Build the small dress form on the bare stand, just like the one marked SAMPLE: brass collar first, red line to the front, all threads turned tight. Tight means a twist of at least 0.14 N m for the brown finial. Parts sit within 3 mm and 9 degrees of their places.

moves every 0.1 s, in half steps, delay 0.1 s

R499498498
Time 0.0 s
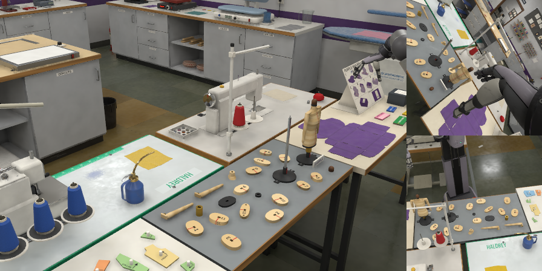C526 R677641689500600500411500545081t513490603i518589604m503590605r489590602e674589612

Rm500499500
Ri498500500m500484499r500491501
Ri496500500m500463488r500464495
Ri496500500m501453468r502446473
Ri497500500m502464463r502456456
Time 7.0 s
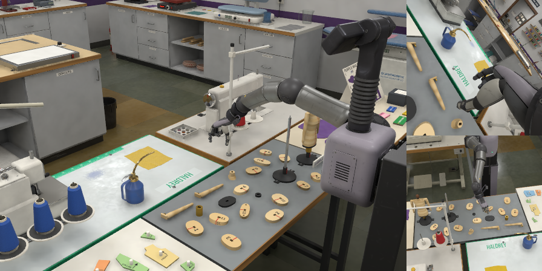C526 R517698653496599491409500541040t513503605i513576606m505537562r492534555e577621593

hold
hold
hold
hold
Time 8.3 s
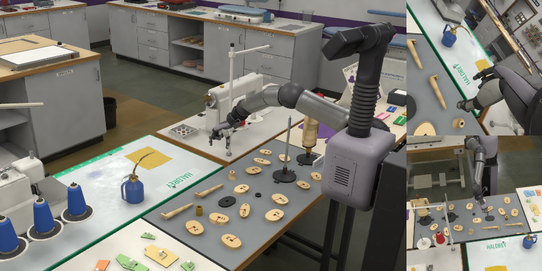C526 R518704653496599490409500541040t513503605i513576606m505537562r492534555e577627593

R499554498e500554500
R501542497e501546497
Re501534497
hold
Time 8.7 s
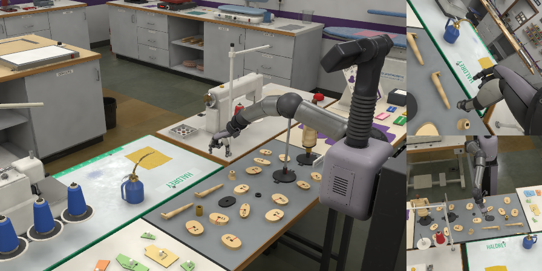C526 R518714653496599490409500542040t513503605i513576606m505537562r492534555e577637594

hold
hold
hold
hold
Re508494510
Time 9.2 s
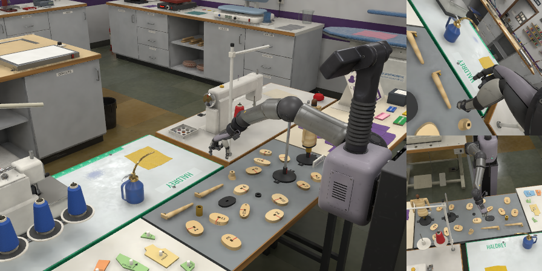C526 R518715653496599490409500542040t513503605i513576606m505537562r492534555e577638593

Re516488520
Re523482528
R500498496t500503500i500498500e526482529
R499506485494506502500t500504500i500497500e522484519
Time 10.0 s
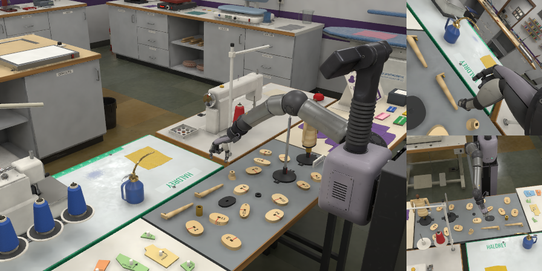C526 R518718648492598484412500548034t513507605i513572606m505537562r492534555e582634598

R506540442471534519500t500499500i500501500
R503538441472534521500t500510499i500490499m500500499r500500499
R503538439472534521500t500502500i500498500m501500500r500500501
R500538436472534521500t500512499i500489499m500500499r500500499
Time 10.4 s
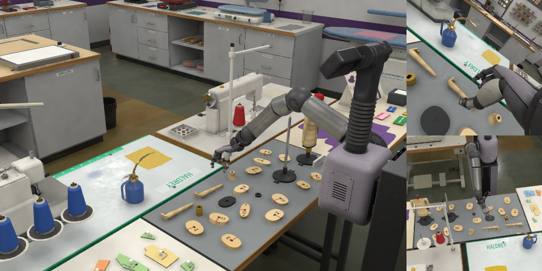C526 R518724639477593472422499563027t513512604i513566605m505537562r492534555e586632602

R500538436474536522500t500497500i500503500m500500501r500500501
R496536439477538524500
R494534445481540524500
R492530452483542523500e454518451
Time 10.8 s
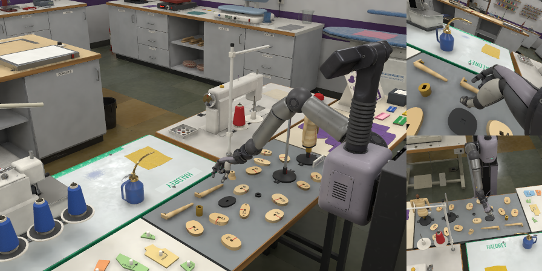C526 R517730629460585465435501576027t513512604i513567605m505537563r492534556e586633603

R494528455485542523500e457522454
R492528456488544524500e463524458
R492526456489544523500e466526461
R490524457493546520500e470526464
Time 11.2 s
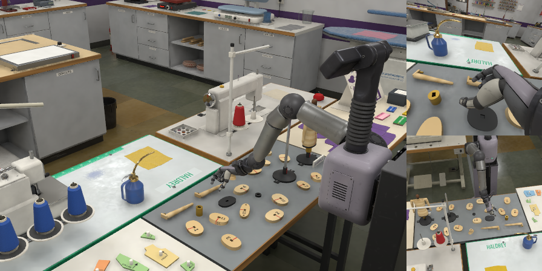C526 R515734622442576470454500589029t513511604i513568605m505537563r492534556e579636595

R489522459494546517500e471526464
R485520461496548512500e473524461
R484520463499550509500e474524459
R480516465501550502500e476522458
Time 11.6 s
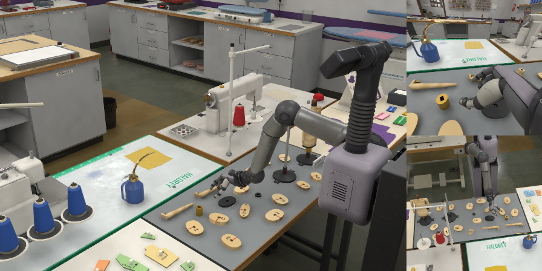C526 R512738616429569486481500598029t513511604i513568605m505537563r492534556e573641588

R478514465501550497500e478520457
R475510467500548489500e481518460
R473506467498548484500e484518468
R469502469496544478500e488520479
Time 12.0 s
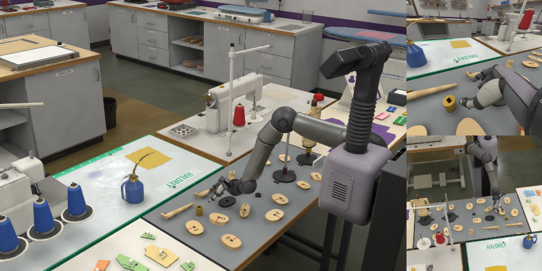C526 R508740613429571503504499600029t513511604i513568605m505537563r492534556e571643583

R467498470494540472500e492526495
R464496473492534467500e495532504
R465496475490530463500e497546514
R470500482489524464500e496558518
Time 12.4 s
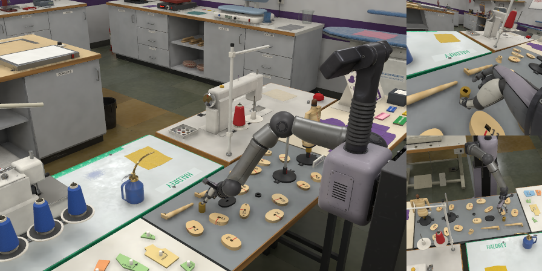C526 R503740609442580515525499597029t513511604i513568605m505537563r492534556e569647581

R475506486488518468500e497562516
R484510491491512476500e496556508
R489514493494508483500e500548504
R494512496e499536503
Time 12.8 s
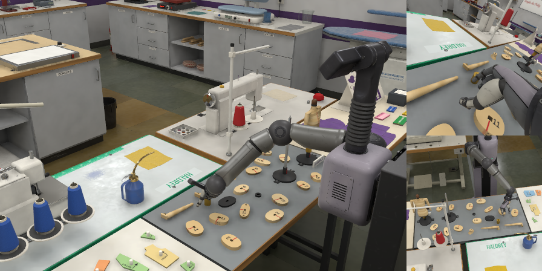C526 R499741606458589516535500594029t513511604i513568605m505537563r492534556e569656584

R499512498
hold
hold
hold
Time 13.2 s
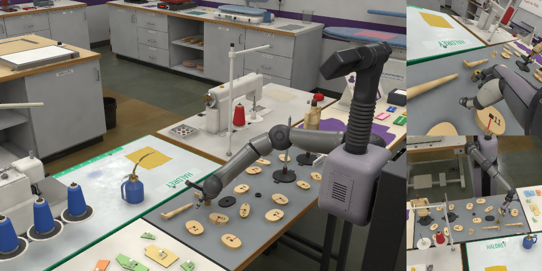C526 R499743606461591515536500593029t513511604i513568605m505537563r492534556e569660584

hold
R512482493499498498500t500492500i500508500e508484521
R527462488498494494500e513460536
R545434479496490491500e525426548
R558416472496486489500e535400547
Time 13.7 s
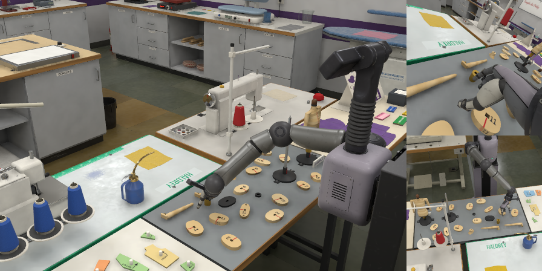C526 R501740605462591514534500594039t513504604i513575605m505537563r492534556e570658586

R569404468497482486500e540386538
R575398466497480486500
R578396464497478486500e555380522
R580396463497478486500e561384515
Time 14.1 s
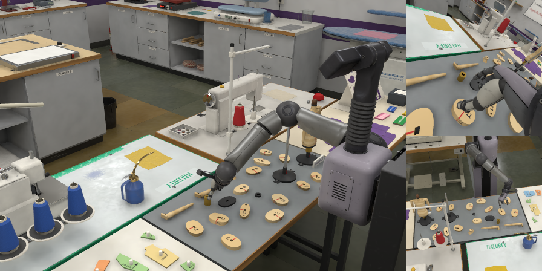C526 R512726600467594509525500597041t513503604i513576605m505537563r492534556e575642593

R580398463498478488500
R577404467498480488500
R566418471498484490500
R555434477499486492500
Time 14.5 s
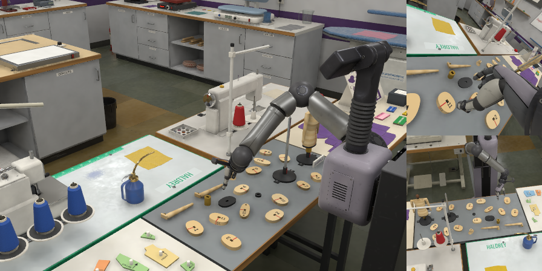C526 R524710595472596504514500599041t513502604i513576605m505537563r492534556e585625595

R539452483
R527468486
R515480490499496498500
R511488494
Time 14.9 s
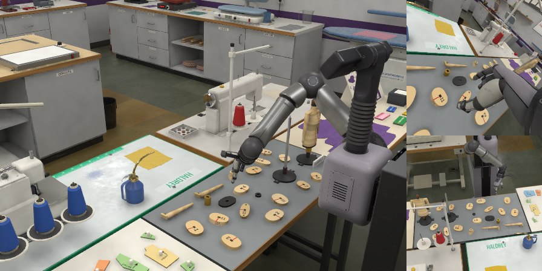C526 R530703592474596502509500600041t513502604i513576605m505537563r492534556e592617596

hold
hold
hold
R499498498
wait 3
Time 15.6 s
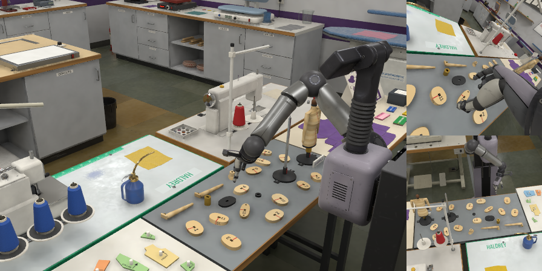C526 R531702592474597502508500600041t513502604i513576605m505537563r492534556e594616596

R490516512500504500500t500505500i500496500
R478534527501508502500i500495500
R462558546501514504500t500505500i500495500
R450574561503520507500t500504500i500495500
R445586570502522510500t500504500
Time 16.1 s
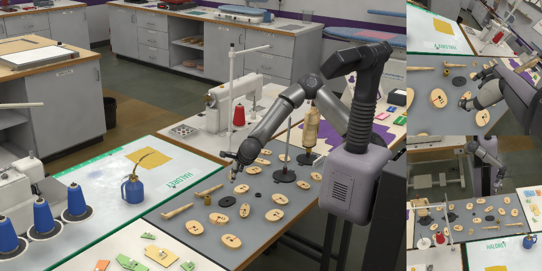C526 R527708596473596503513500599034t513507604i513571605m505537563r492534556e589622597

R443590575502524512500t500509500i500490500m500500499r500500499
R442594577502524512500t500501500i500499500r500500499
R442596579505524513500r500500499
R442594579506524515500t500497500r500500501
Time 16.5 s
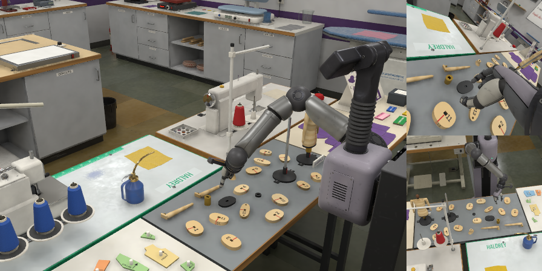C526 R519720607470595507524500597024t513513604i513564606m505537562r492534555e583632598

R445590576506524515500m500500501r500500501
R454580564506520515500
R464568552504516511500
R477552534505510509500
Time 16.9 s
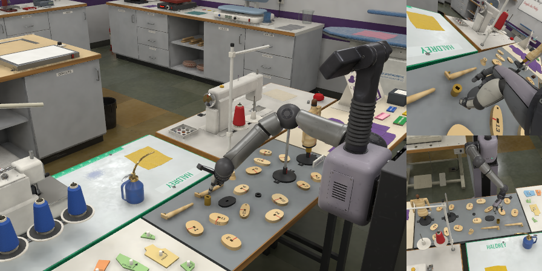C526 R510734619464592514536500593029t513510604i513568605m505537563r492534556e577649597

R486538520
R495524508
R499516503501502502500
hold
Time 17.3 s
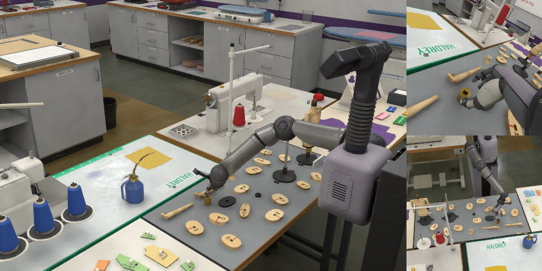C526 R507742624462591517540500592029t513510604i513568605m505537563r492534556e574658596

hold
hold
hold
R499516498t500501500
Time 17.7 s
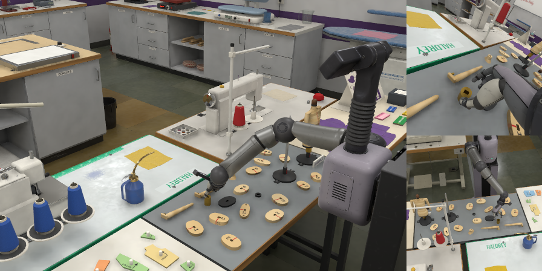C526 R507743624462591517541500591029t513510604i513568605m505537563r492534556e574659596

R499532496t500507500i500494500m500500499r500500499
R499544496t500503500i500498500
R499542498t500507499i500493499
R499530498t500502500i500497500
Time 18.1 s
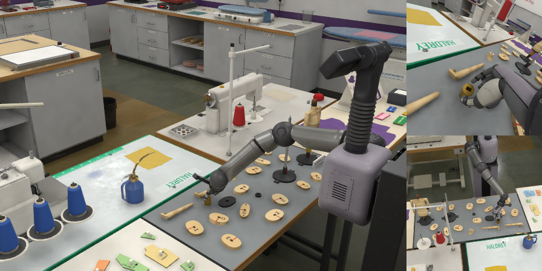C526 R507749624462591517541500591023t513515604i513564605m505537562r492534555e574664594

R499518498t500504500i500495500r500500501
Rt500503500i500496500m500500501
Rt500504500i500495500
Rt500504500i499500500
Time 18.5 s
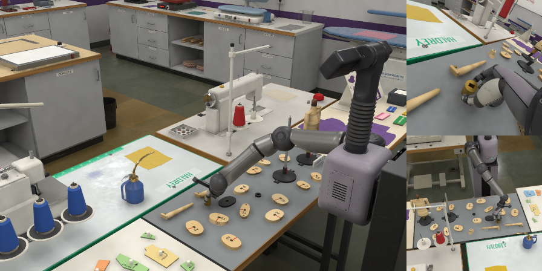C526 R507751624462591517541500591017t513519604i513560605m505537562r492534556e573666594

Ri500501500
Ri500496500
R502498499t500509498i501488497m500500498r500500498
Rt501517495i502480494m500500497
Rt502520494i503479493r500500497
Rt502521493m500500497
Rr500500498
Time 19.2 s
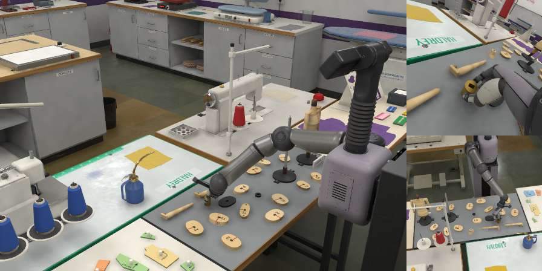C526 R507751624462591517541500591012t513522604i512556605m505537560r492534553e573666594

R502494499500498500500m500500497r500500498
R501474504500496500500r500500498
R504448509499490498500
R505422519498480494500i504479493m500500497r500500498
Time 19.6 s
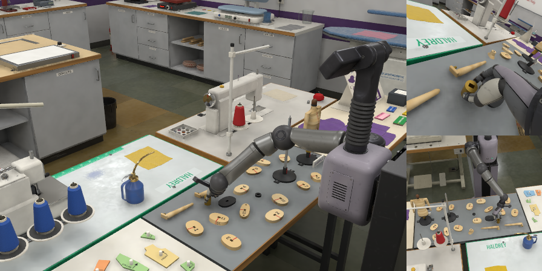C526 R507750624461591517540500592012t513522604i512557605m505537557r492534551e574665594

R509404531496468491500
R512396538498458488500
R514392544497452486500m500501498r500501498
R517390545498450488500
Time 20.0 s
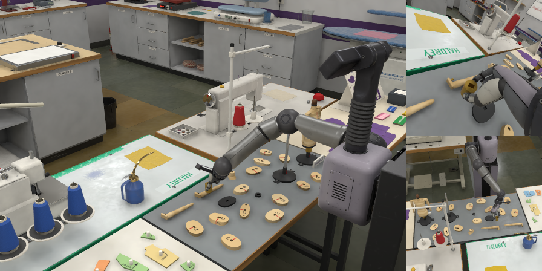C526 R508736629464593509524500597012t512522604i515557605m505537554r492534549e578653600

R519386544498450490500
R521384544500450494500
R522384543500448496500r500501499
R524384542501448497500
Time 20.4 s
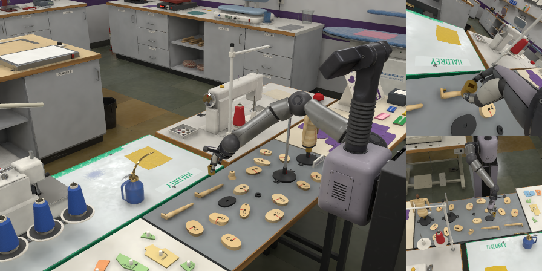C526 R511719636468595499497500600012t512522604i515557606m505538553r492535548e588639608

R526384541502448499500
R530384540501448502500
R534384539500448504500t504520493r500501500
R537386535496448508500
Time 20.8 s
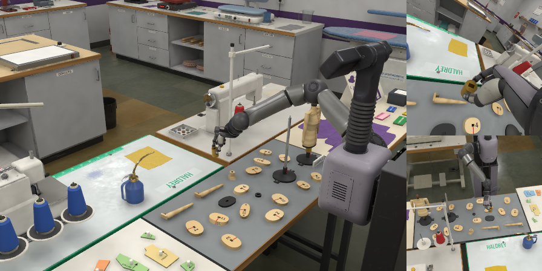C526 R516699644470595489466500594012t512523604i515557606m505538553r492536547e606628616

R538388533495450510500
R540394532494452513500
R539398530494456513500
R535412525495464510500
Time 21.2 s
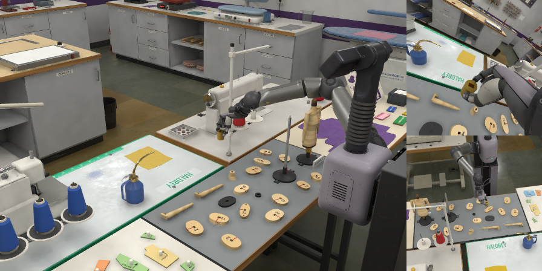C526 R521684648469593479445500584012t513523604i515557606m505538553r492537547e618628620

R529428519496474506500
R517452511
hold
Rt504520493
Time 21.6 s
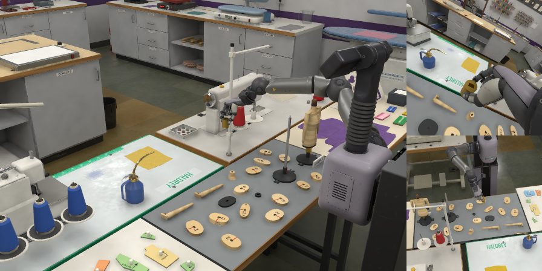C526 R525674651469591473434500575012t513523604i515557606m505538553r492537547e626631623

hold
hold
R501496497
B500499499
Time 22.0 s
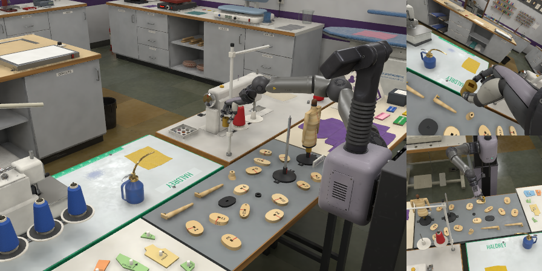C526 R525673651469591472434500575012t514523604i515557606m505538553r492537547e627631623

B500490492
B499475479
B499461467
B498455462
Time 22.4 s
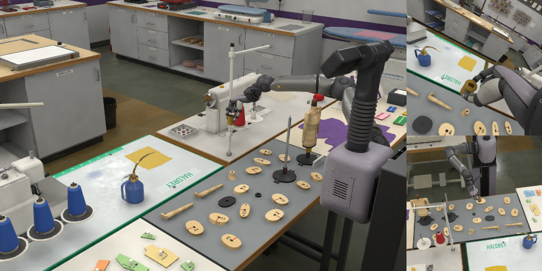C526 R534673659469591474437500578012t515523604i515557606m505538553r492537547e633631626

B498458465
B499469474
B500485487
B502488489
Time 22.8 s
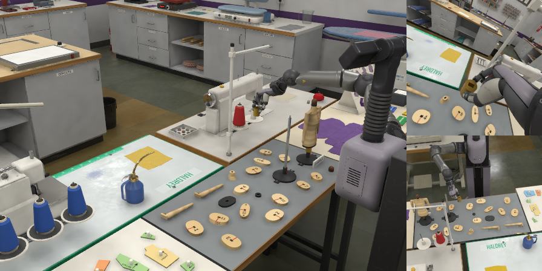C526 R561673679465591476444500583012t515523604i515557606m505538553r492537547e657631638

B504478480
B507463468
R518502515499500503500 B507455462
B507457464
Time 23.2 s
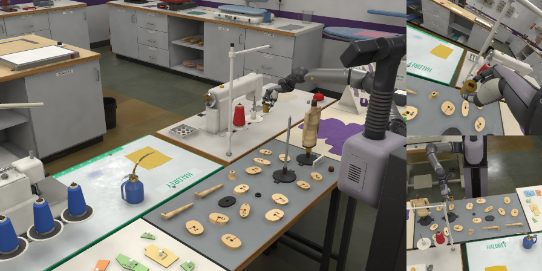C526 R576673691465591479450500587012t515523604i515557606m505538553r492537547e667631643

B505469474
B503486488
hold
hold
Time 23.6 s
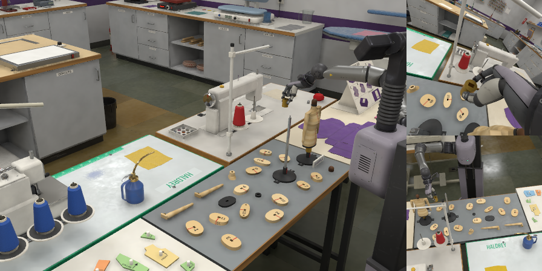C526 R595673705462591481455500590012t515523604i515557606m505538553r492537547e685631651

hold
hold
R507498502t503519494
hold
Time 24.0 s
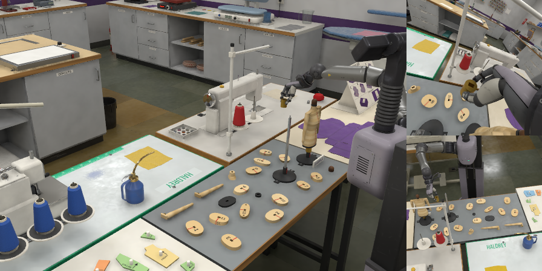C526 R594673704463591481455500589012t515523604i515557606m505538553r492537547e684631651

hold
hold
hold
hold
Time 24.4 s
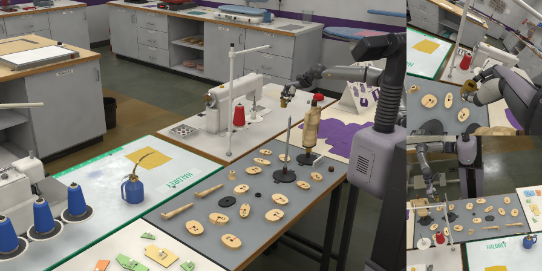C526 R594673704463591482455500589012t516522604i515557606m505538553r492537547e685631651

R501496480500492500500
R502494461500486500500
R506490436500474500500
R510488419500468500500
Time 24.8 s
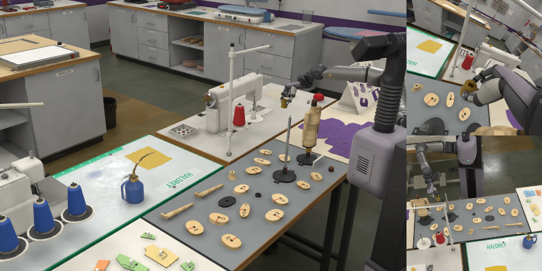C526 R594673700464591479450500587012t516522604i515557606m505538553r492537547e687631650

R511488408500462500500
R510488407500462500500
R510490417500466500500
R508490435500472500500
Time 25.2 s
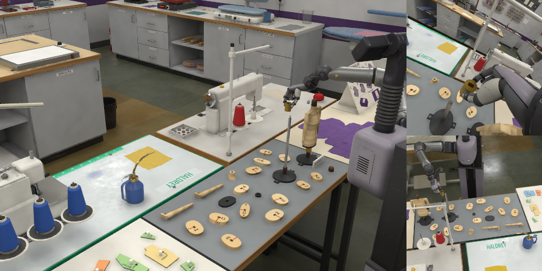C526 R596672687468591473436500577012t516522604i515557606m505538553r492537547e692632649

R506496453498480501500
R502504471
R500508483
R499508492
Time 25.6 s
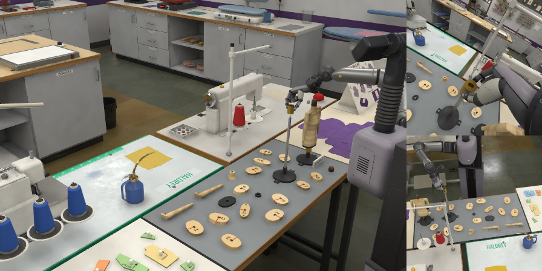C526 R597672680471591470428500569012t516522604i515557606m505538553r492537547e696634649

R500504494500498500500t500520494i501479492
hold
hold
R499498498
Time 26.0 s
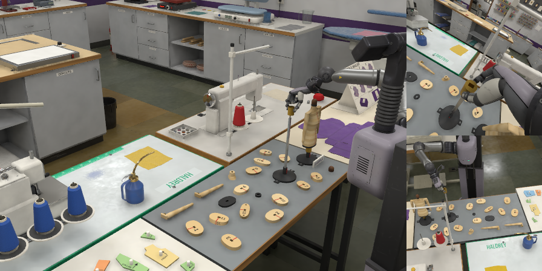C526 R597673680471591469427500569013t515522604i512556605m505538553r492537547e696634649

hold
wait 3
R499500496503500501500
R499506496506496504500
R499510496508496505500
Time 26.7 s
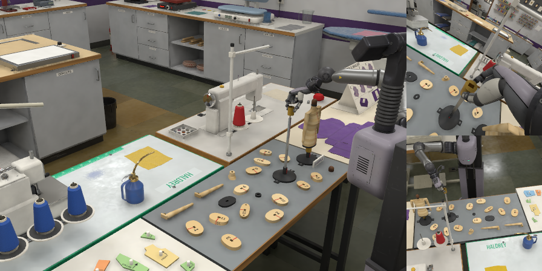C526 R597673680471591470427499568013t515522604i512556605m505538553r492537547e696634649

R499512498
R501512497
R499512498t500520493
R499514496
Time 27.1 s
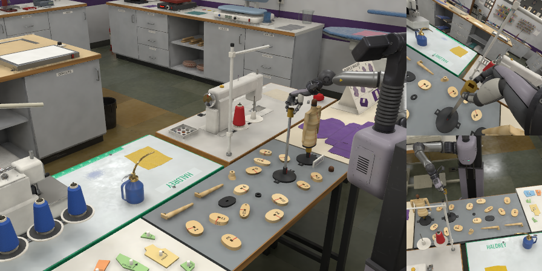C526 R597675680469591472426496567013t515522604i512556605m505538553r492537547e697635649

R499514496
R499512498
hold
hold
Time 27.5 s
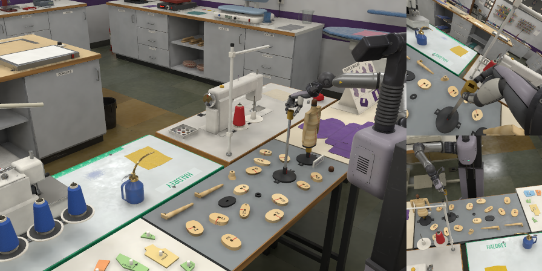C526 R597677680469591472426496567012t514522604i512556605m505538553r492537547e698636649

hold
hold
R500522496t500520494
R499550496
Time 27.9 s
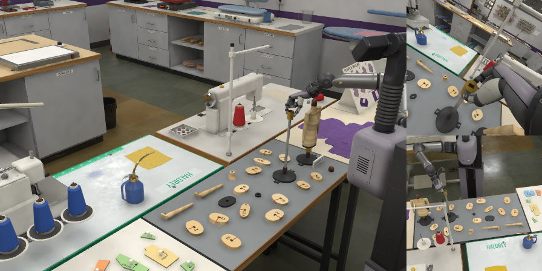C526 R597678680469591472426495567012t514522604i512556605m505538553r492537547e698636649

R499584496
R499608498
R501624497
R501632497
